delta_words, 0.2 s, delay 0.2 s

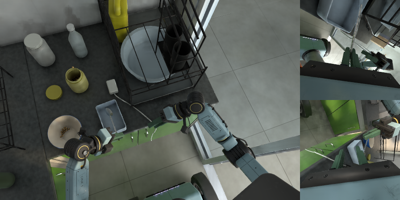R 71 933 213, -74 60 -30, -59 -80 -15, 36. L -71 945 167, 65 67 35, 46 -72 52, 5. Camera 1824, 6 94 33, 100 -6 0

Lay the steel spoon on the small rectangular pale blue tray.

R right 0 L left 3 down 40 away 6 tipaway 1 close 5
